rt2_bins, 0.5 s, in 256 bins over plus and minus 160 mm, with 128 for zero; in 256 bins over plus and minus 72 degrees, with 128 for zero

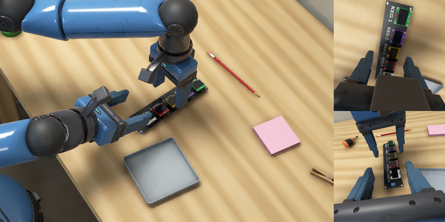R 522 242 928, 43 81 -40, 88 -47 0, 64. L 570 334 903, 1 0 -100, 88 -47 1, 64. Camera 761 -370 1844, -15 56 -81, 93 35 7

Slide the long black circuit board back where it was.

0 128 128 128 128 128 128 82 128 128 106 128 128 128 83
